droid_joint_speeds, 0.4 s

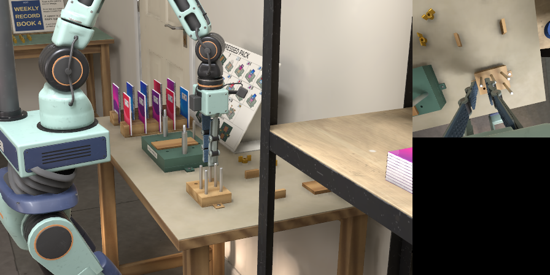R joints 7 21 -21 131 14 30 -32, 349 -155 96, 0 0 -100, -13 -99 0, 24. Torso joints 361. Camera -421 -1491 662, 47 82 -32, 87 -49 0

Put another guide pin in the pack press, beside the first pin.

[0.03, 0.06, 0.03, 0.00, 0.04, -0.06, -0.03, 0.82, 0.000]
